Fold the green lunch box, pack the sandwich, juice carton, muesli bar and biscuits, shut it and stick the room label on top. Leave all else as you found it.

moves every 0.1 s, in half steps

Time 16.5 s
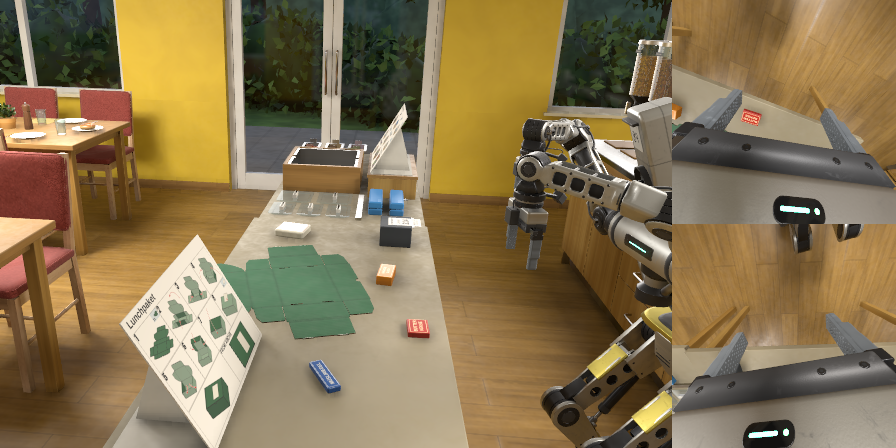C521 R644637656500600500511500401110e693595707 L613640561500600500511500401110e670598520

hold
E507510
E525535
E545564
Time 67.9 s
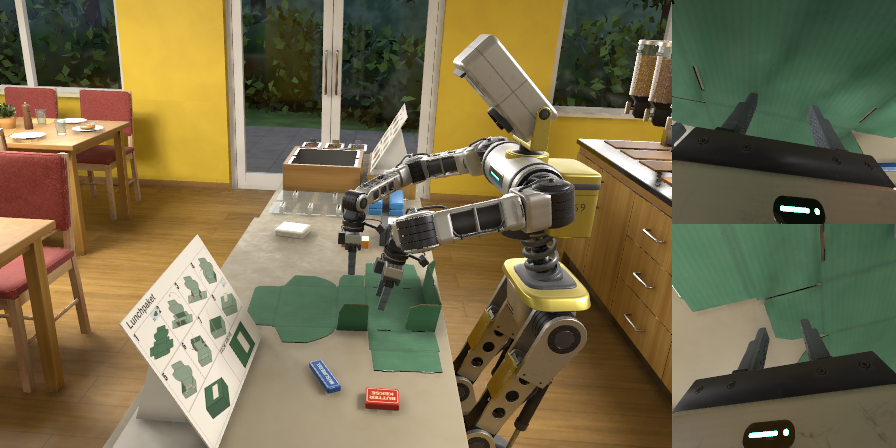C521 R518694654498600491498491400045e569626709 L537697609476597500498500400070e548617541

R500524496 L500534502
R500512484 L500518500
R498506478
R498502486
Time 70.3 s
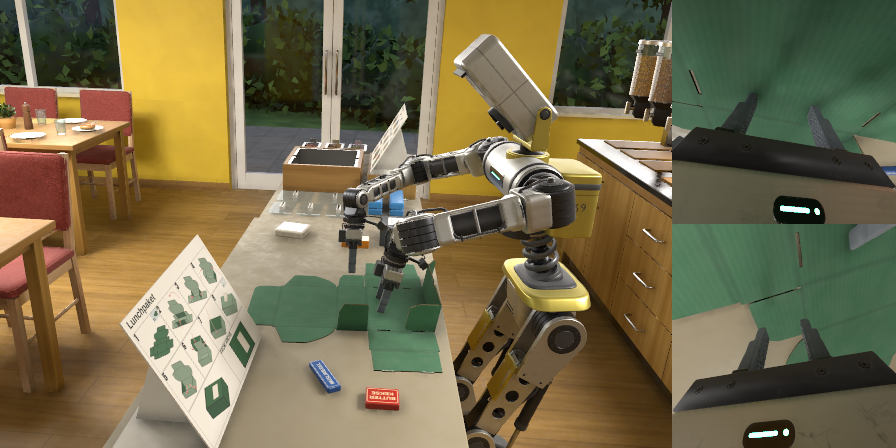C521 R518691649497597476498476403045e572628711 L537698609476597500498500400070e549619541

R498456464500496488500
R498458460504496480500
R498466454508496474500
R496478448512494470500
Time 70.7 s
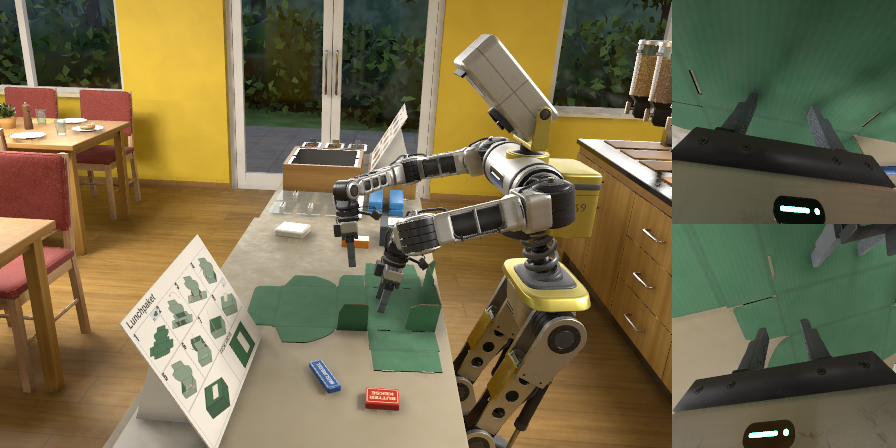C521 R518681639514597480498480402045e563626702 L537698609476597500498500400070e549619541

R496488448516494468500
R498504464514496470500
R500520486512498472500
R500528498512498472500
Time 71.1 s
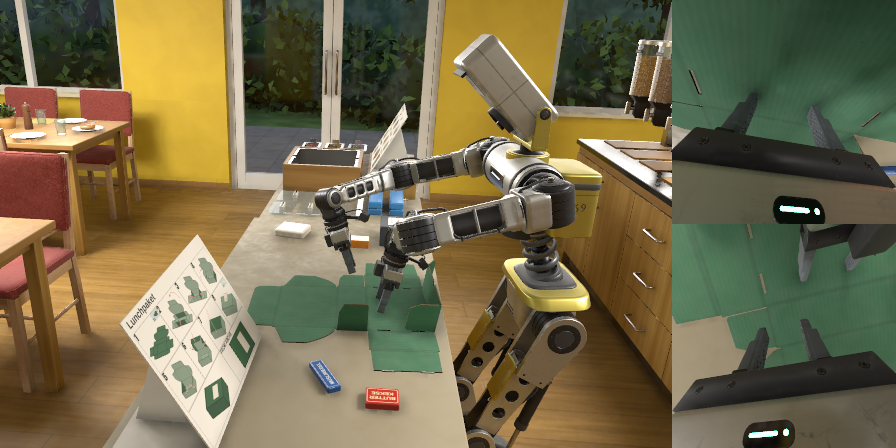C521 R518682632534593490497490401045e554625685 L537698609476597500498500400070e549619541

R498530496512498470500
R498528496510498470500
R500526498510498474500
R500516500506500484500
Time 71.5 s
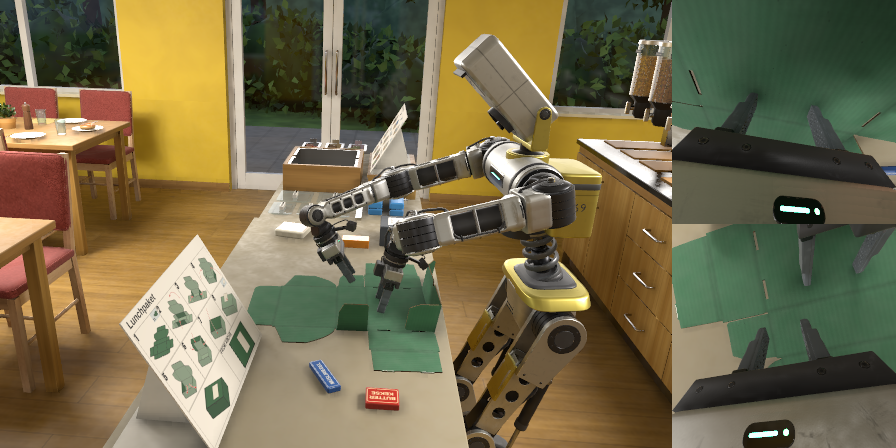C521 R519688631555583498498499400045e550627668 L537698609476597500498500400070e549619541

R498506500
hold
hold
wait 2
R496504502
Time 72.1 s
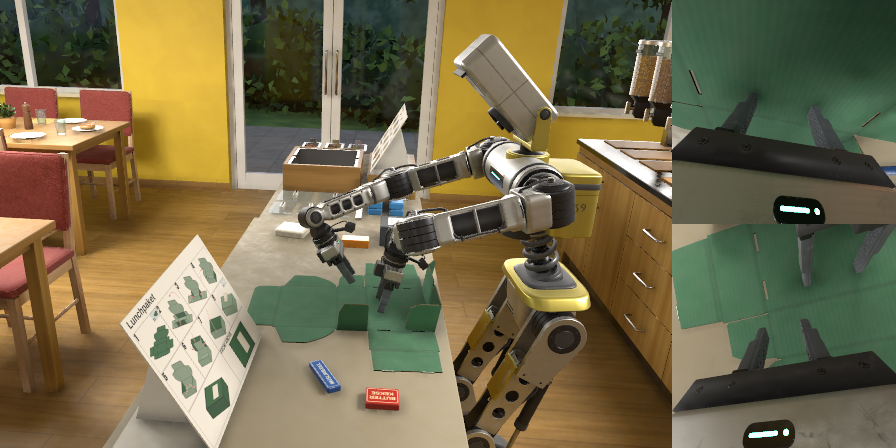C521 R518689631556583498497500400045e550627665 L537698609476597500498500400070e549619541

hold
R498502500
hold
hold
R500502524500500500460
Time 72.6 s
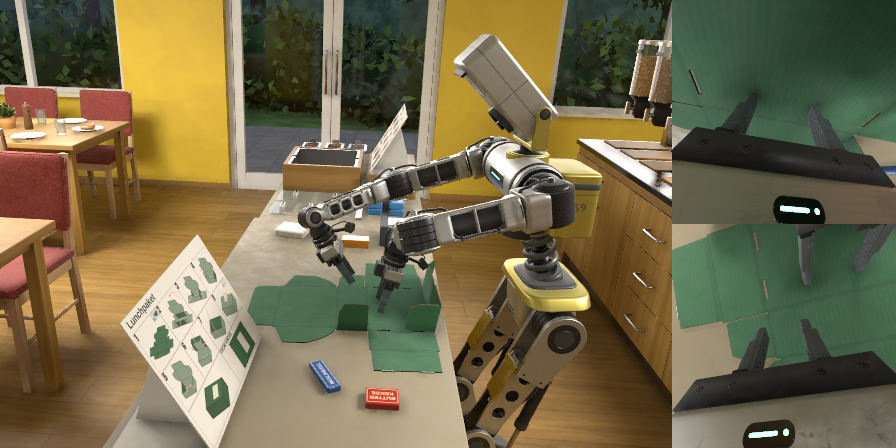C521 R518689632556583498497500400045e550627665 L537698609476597500498500400070e549619541

R500502542500500500460
R500502532500500500473
hold
hold
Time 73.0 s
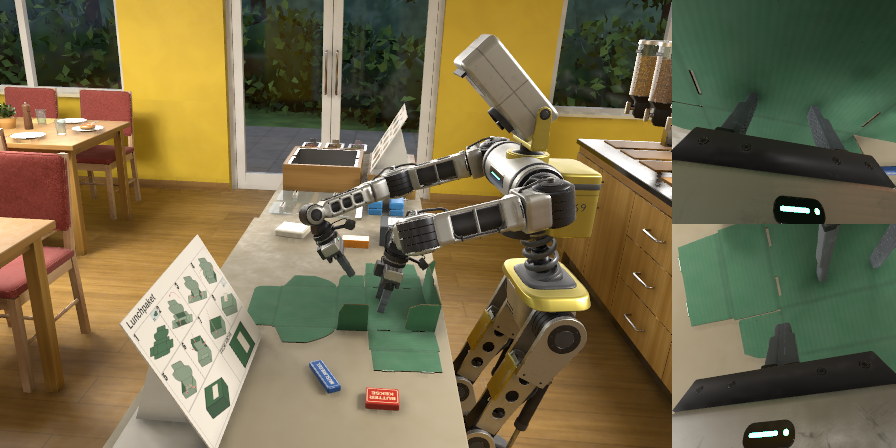C521 R518689637555583498497500400000e550627670 L537698609476597500498500400070e549619541

hold
hold
R498506518500500516540e508494552
R500510536498502532540e521494600
R502510544494502538540e535496612
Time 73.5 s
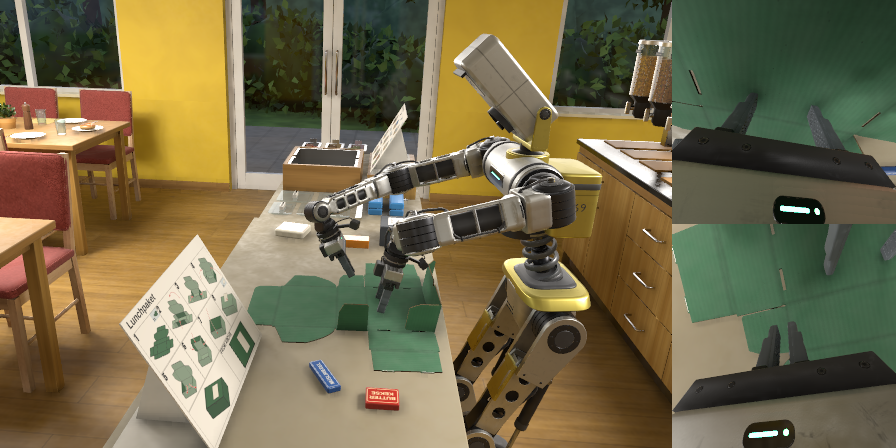C521 R518690640548588498498500400013e553626681 L537698609476597500498500400070e549619541

R502510542494502538517e541498600
R502510542496502538500e545496590
R500512542496500538500
R500522536494500538500
